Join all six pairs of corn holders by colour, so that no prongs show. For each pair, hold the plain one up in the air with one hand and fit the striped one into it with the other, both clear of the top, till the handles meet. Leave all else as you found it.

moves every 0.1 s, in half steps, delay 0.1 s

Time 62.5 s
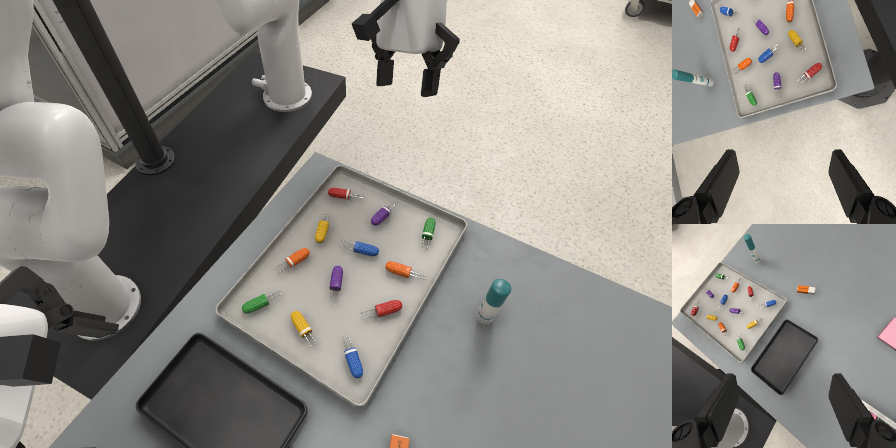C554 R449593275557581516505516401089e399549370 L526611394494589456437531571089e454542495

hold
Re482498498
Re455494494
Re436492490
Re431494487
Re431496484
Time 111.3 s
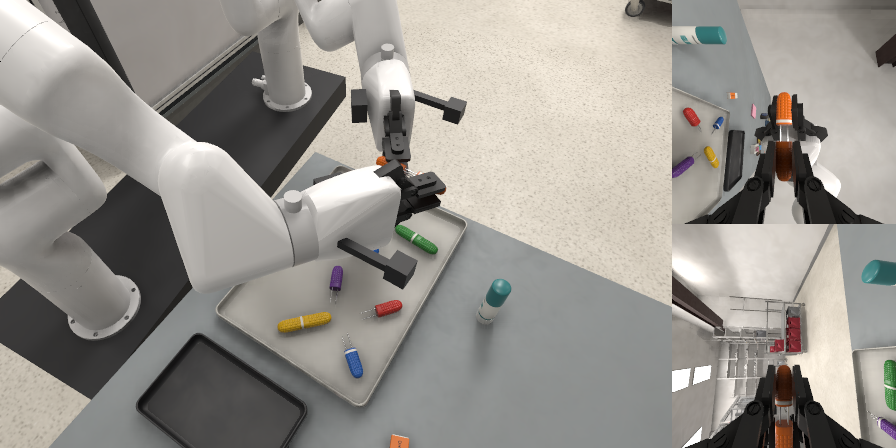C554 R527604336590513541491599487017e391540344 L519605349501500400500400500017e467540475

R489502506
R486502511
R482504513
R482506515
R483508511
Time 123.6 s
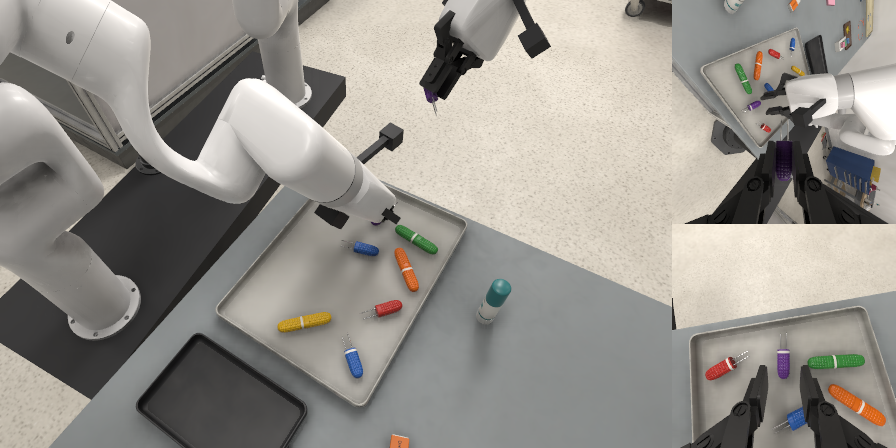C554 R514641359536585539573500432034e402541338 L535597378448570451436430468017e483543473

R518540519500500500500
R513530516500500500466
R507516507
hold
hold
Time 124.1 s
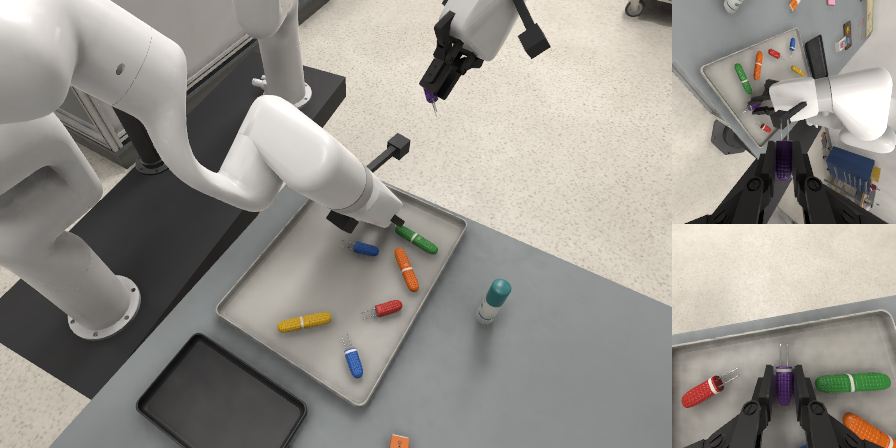C554 R517647362536585539573500432017e409542334 L535597378448570451436430468017e483543473

hold
hold
R501500499
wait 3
R499496499 L500500497501498504500
R497492497 L499500496501494510500
R497486494501500499500 L497500494504490518500
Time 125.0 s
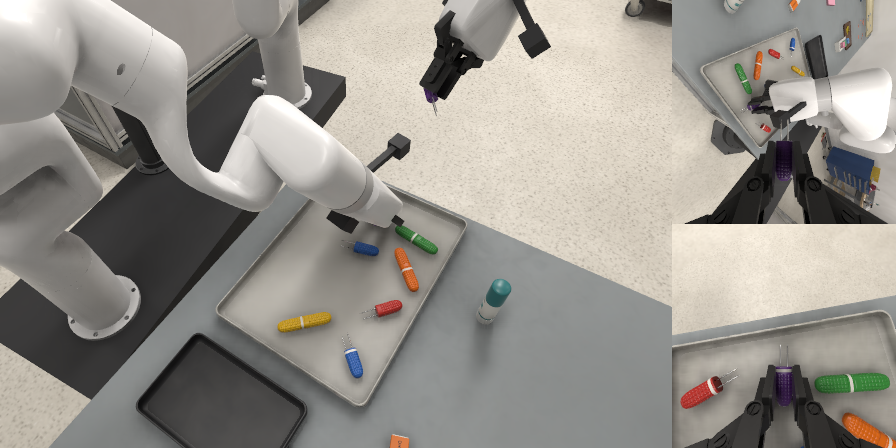C554 R517647362536585539573500432017e408542335 L535596377447570451438429467017e484543473

R497480494503498497500 L496498493508486526500
R499472490506498494500 L493498490510484533500
R499466487507496493500 L492496489508484534500
R497460483510496490500 L493498487510482535500
R497454480513494487500 L496498487510482535500
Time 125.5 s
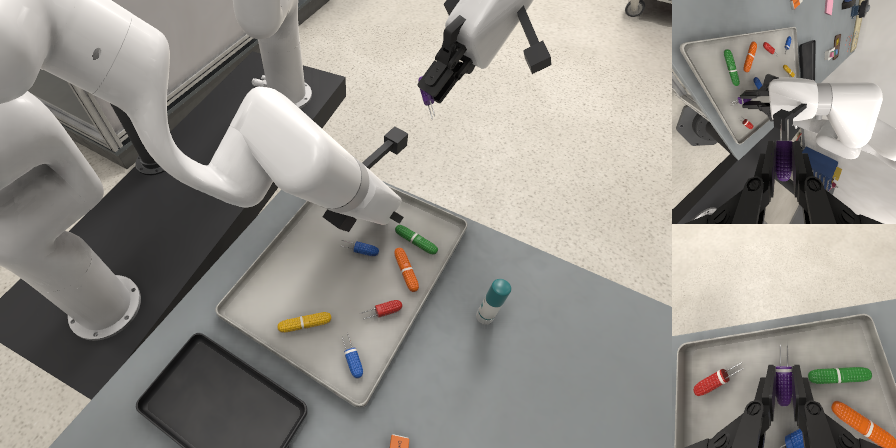C554 R516642360539582542574499433017e404541337 L533596375439560449458421456017e488544472

R496450479514494483500 L494500489511482537500
R499446473516494482500 L493498487510482535500
R499444473520492480500 L493496487510482535500
R500444469523490478500 L493498487508482537500
R499450467524490476500 L494498489508482537500
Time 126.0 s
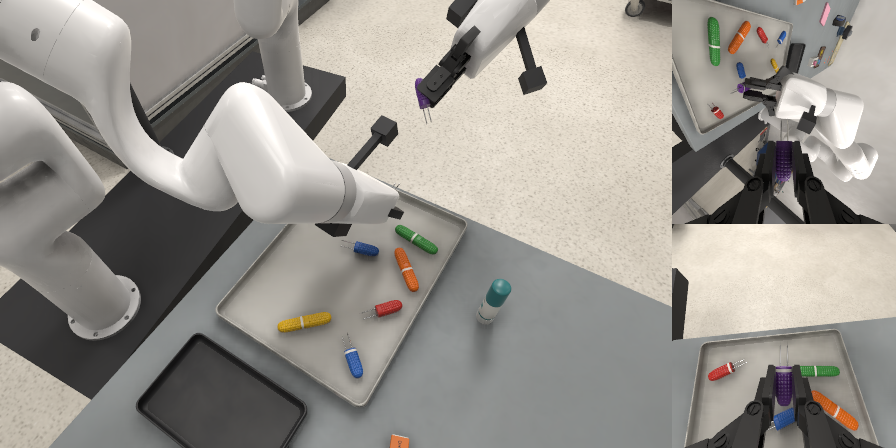C554 R516627353549568555577496437017e395540342 L531595372430544443495418443017e493546471

R500456466524490473500 L494498489511482537500
R500464463524490473500 L493496487511482537500
R499472462524488473500 L493498487510482535500
R500476466524488473500 L493500487510480535500
R502478470524490473500 L494496486510482535500
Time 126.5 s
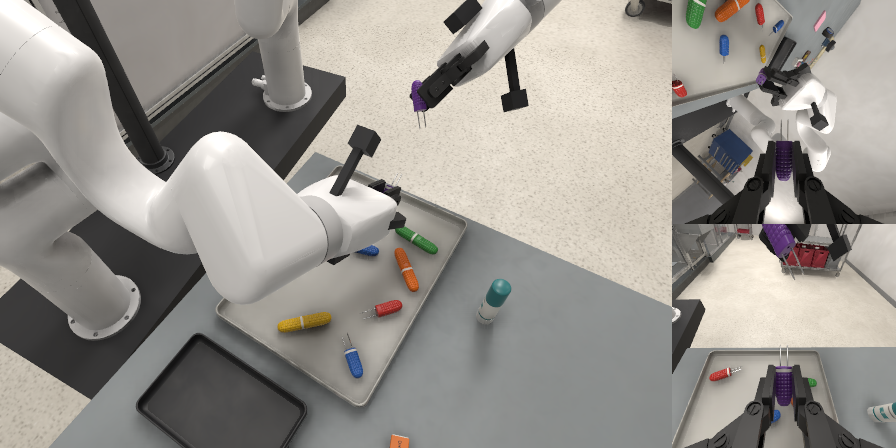C554 R515617345556543571581489443017e397540337 L530595369429527435530428438017e494547471

R503484477524490476500 L492496483510482535500
R503488477521492479500 L493498482510482535500
R503494483519492482500 L492498483510482535500
R503494489516494482500 L492498483511482537500
R504496493514494483500 L492500480510480535500
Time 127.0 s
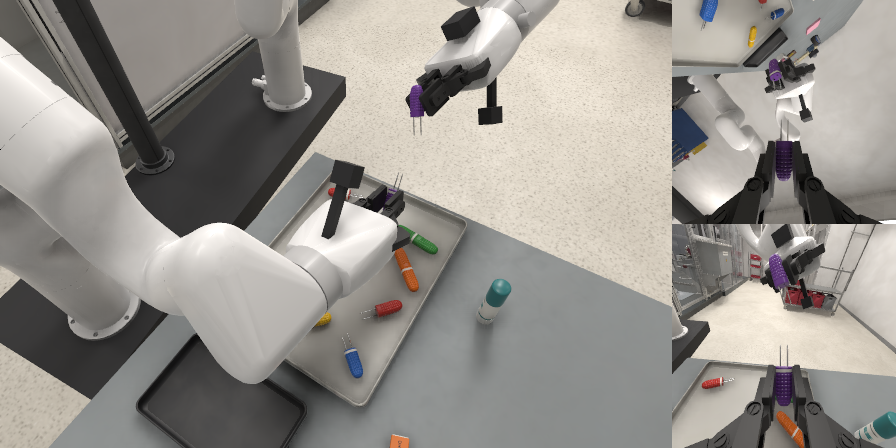C554 R516614339556518581583483446017e404541328 L528594365434512426559448439017e492546472

R503494497511496486500 L490502479510482535500
R504494504510496490500 L490506479508482534500
R506492506507498493500 L490510479508484531500
R504494507 L492510480507486524500
R501494507501498499500 L492508483506492517500
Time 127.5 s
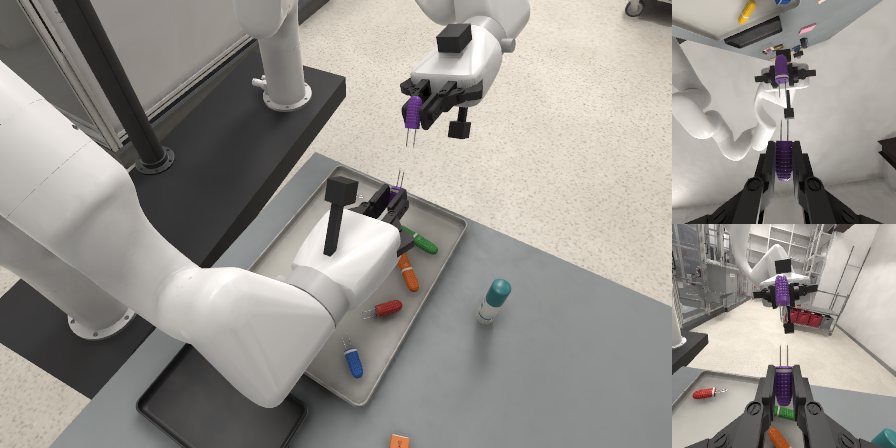C554 R517612339555506583582479447017e408543324 L525596359444500417580474446017e489545471

R500496506 L497508489503494509500
R501496504 L499508493
R500496503 L497508494
L499506496
R500498503 L499506496
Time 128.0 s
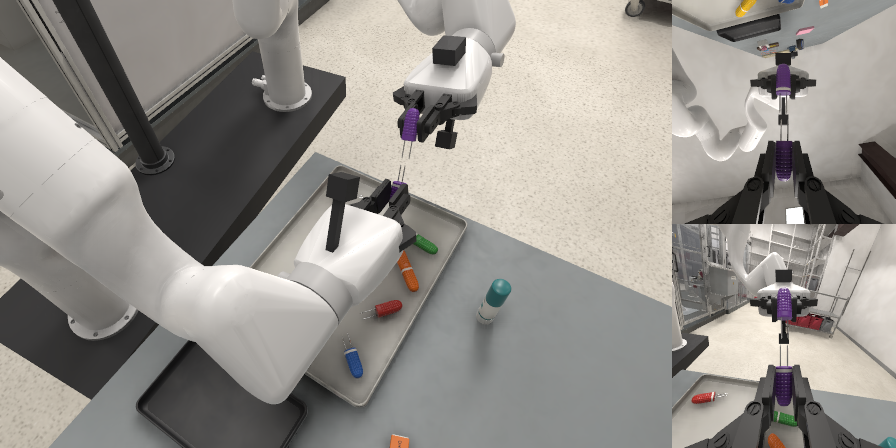C554 R517611340554505584583479448017e407543325 L524598357447499415583479448017e489545471

hold
R501500501 L501502499
hold
hold
L500500500
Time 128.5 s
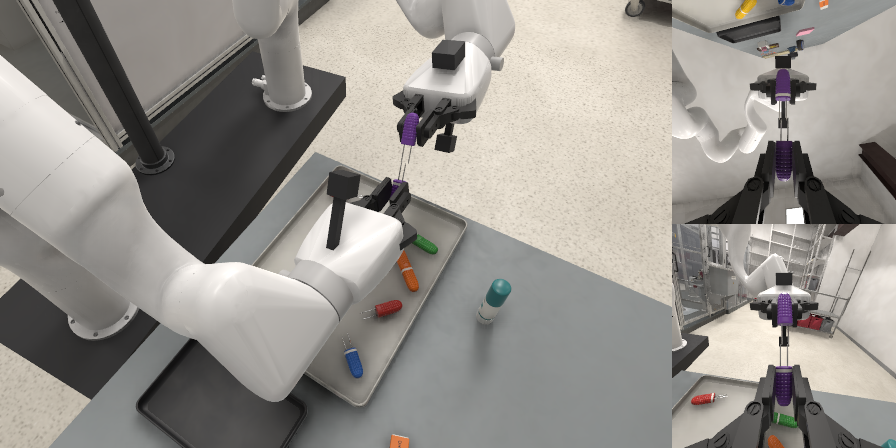C554 R518611341554505584583479448017e407543325 L525598356447499415583479448017e489545471

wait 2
R500498500500498500500
R503494503500496503500
R504490504500492506500
R506488509499492504500
R506486509499492504500
R506484511
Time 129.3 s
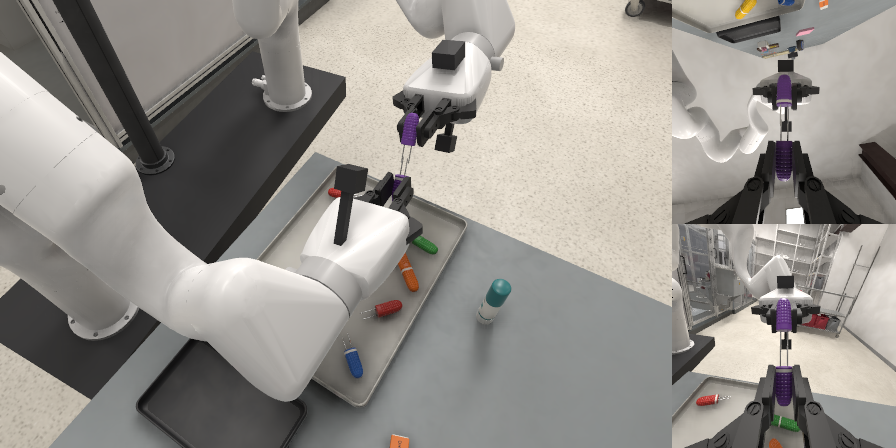C554 R519609342550507587586482452017e408543324 L524598356447499415583479448017e489545471

R504482510
R503486511
R503488509500500500500
R501492507
hold
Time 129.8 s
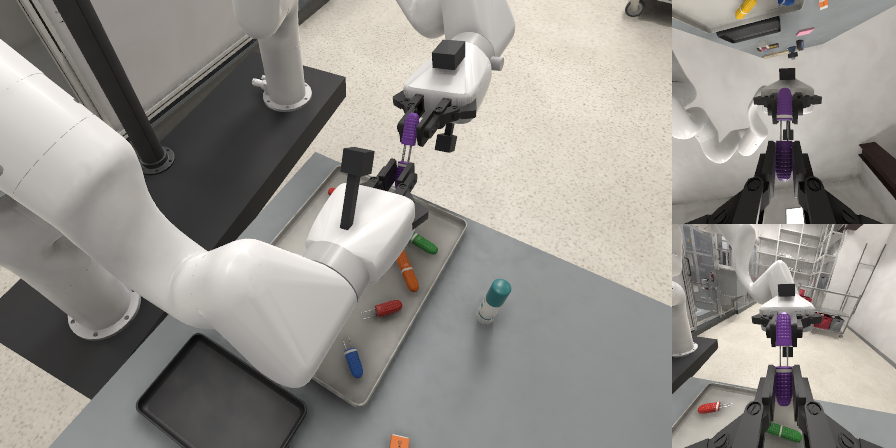C554 R519605344549508587587482453017e407542326 L525598356447499415583479448017e489545471

R500496503
hold
hold
R501498501
R501494504
R503490509
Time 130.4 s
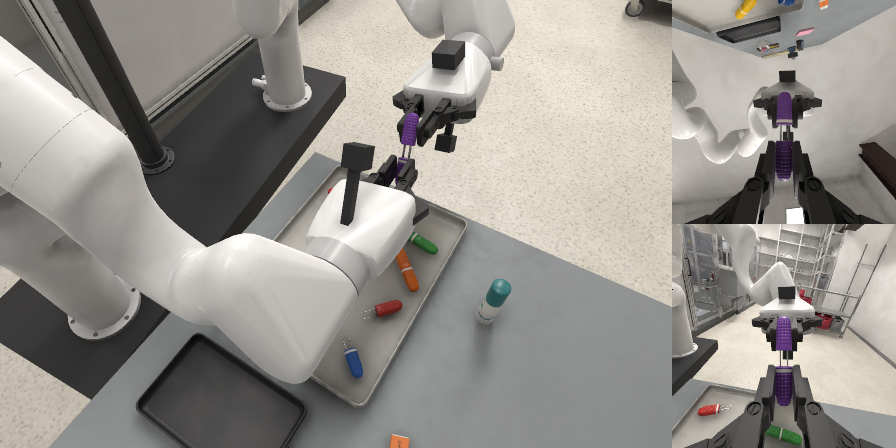C554 R519605345549508587587482453017e407542326 L525598356447499415583479448017e489545471

R504484513500498500500
R506482514500496497500
R507478516
R506480514500496497500
R507478516500496497500
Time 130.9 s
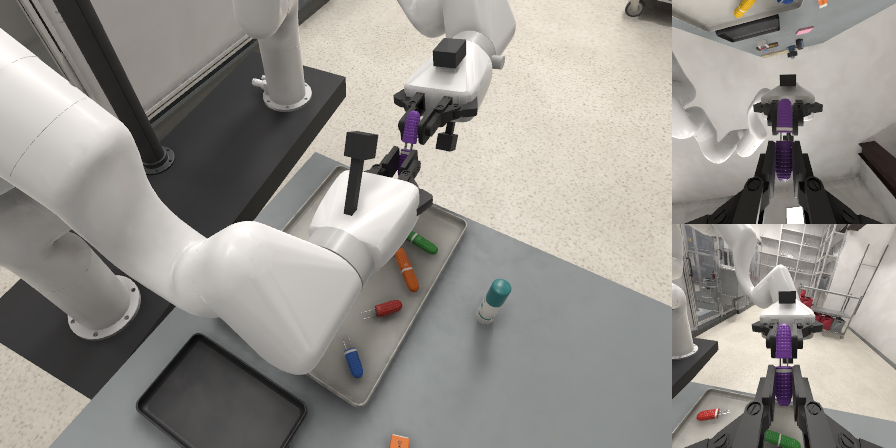C554 R520602346548508587587482454017e406542327 L525597357447498415583479448017e489545471

R506480517500496494500
R504482516 L494510497503502500500
R504488510
hold
R501492507
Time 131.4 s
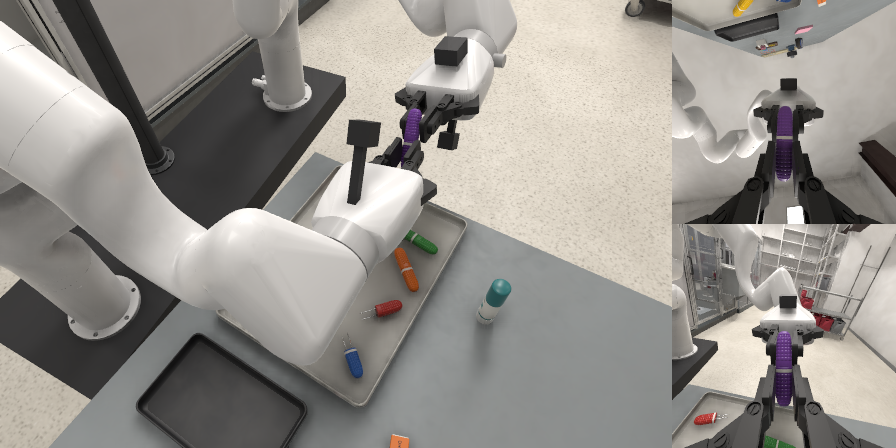C554 R521600348547509588587480455017e406542328 L525597357447498415583478448017e489545471

R500496506503498500500
R497502503504500501500
R496506499504502501500
R494508497503504503500
R496506496
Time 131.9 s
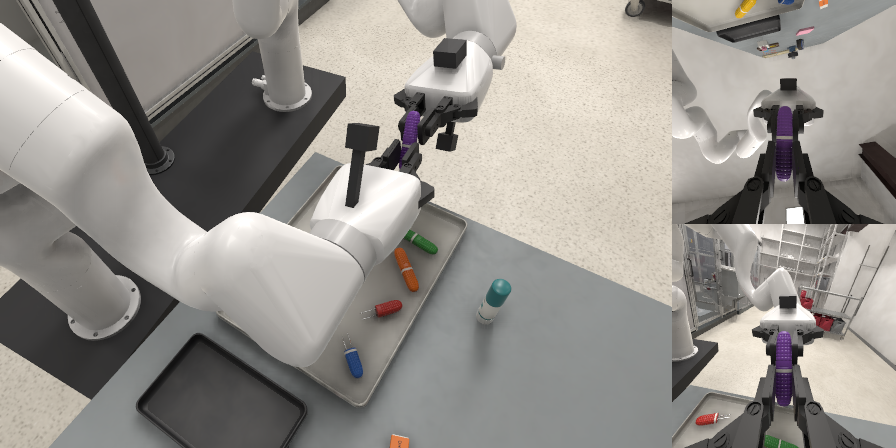C554 R520601347548508587587482454017e406542328 L525598357446499416583479448017e490545471

hold
hold
hold
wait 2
L500498500500500500517
hold
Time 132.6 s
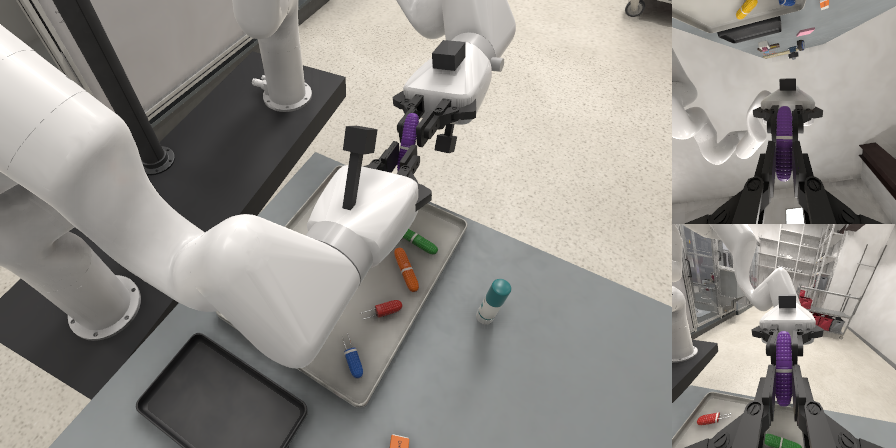C554 R520601347549508587587482453017e405542328 L525598356446499416583479448019e490545471

hold
hold
R500500500500502500500 L503502506
R499500499500504503500 L508502514
R496500496499508507500 L515502527501500499500
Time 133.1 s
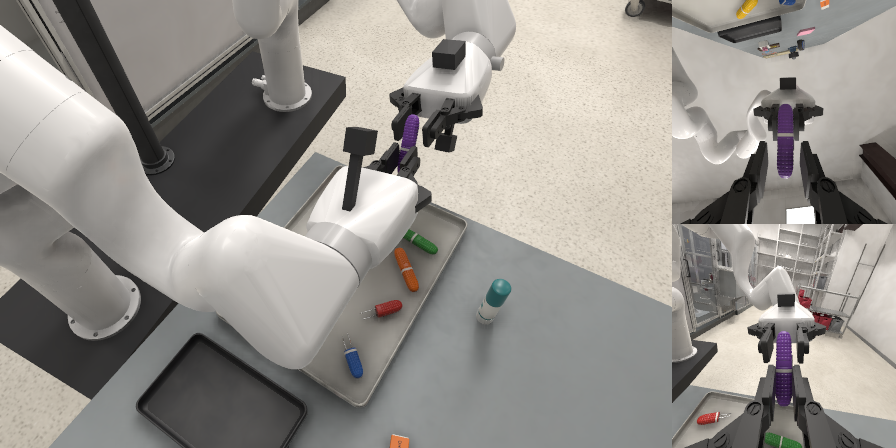C554 R520602347550508586586483452017e405542329 L525598357446499416583479448035e489545471

R493502490494512511500 L517500537504502496500
R487504487491518517500 L511502543509504492500
R483504483490524521500 L504506541514508486500
R477506483490528524500e440498567 L491508537523510480500
R475510483489530525500 L479508524527512476500
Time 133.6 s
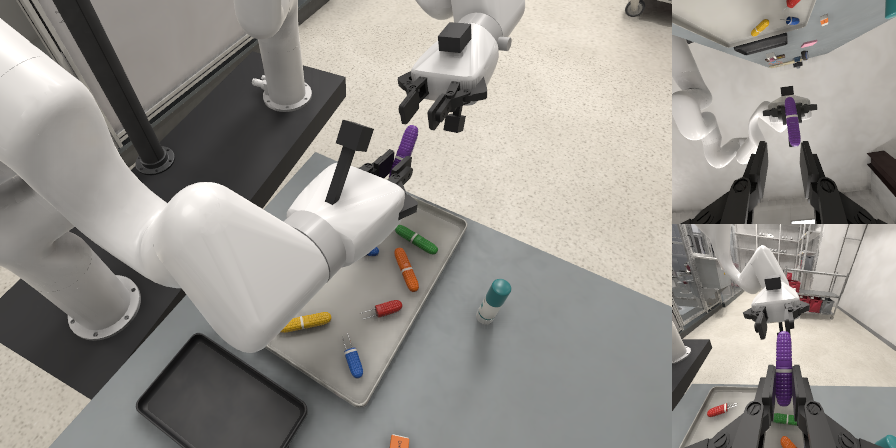C554 R517602343561522576579493439017e394540339 L527600367444512418578477442035e485543473

R472516486488532528500 L469508517528514475500
R472516486490532527500 L467510513530514473500
R472522486489530525500 L467510515528514472500
R472526483487530527500 L466512514528514472500
R475532483488530528500 L466520514528516472500
